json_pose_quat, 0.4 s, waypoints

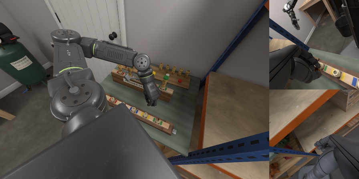R 263 -330 105, -14 87 -48, 76 -21 -62, 81, tips 13 -10 103, 18 89 104, 3 90 105, -11 90 102, -24 88 86. L 301 222 155, 0 1 -100, 10 99 1, 5, tips 13 -31 104, 20 -47 106, 5 -49 105, -8 -34 49, -18 -34 45. Base. Head 53 53. Camera 95 59 593, 36 49 -80, 80 -60 0
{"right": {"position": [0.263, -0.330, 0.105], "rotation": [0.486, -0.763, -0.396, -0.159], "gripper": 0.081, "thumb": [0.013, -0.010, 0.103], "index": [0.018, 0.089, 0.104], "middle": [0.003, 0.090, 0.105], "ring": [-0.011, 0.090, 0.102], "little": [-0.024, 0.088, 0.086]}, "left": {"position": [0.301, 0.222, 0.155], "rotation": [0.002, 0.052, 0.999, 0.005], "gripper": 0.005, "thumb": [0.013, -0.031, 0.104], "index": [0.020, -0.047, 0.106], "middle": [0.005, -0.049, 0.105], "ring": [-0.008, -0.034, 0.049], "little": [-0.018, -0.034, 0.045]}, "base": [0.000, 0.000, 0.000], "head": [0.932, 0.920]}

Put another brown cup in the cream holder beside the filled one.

{"left": {"position": [0.286, 0.213, 0.094], "rotation": [-0.001, 0.087, 0.996, 0.002], "gripper": 0.000, "thumb": [0.013, -0.037, 0.102], "index": [0.020, -0.044, 0.104], "middle": [0.005, -0.046, 0.104], "ring": [-0.008, -0.035, 0.049], "little": [-0.017, -0.034, 0.045]}}
